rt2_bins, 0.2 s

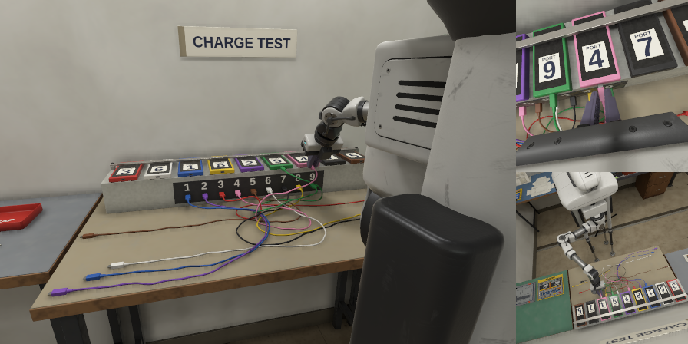R 814 -237 123, 57 -10 -81, -16 -99 0, 11. Base. Camera 54 271 410, 87 -36 -33, -38 -92 0

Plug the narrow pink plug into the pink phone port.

0 134 127 128 128 128 128 255 128 128 128
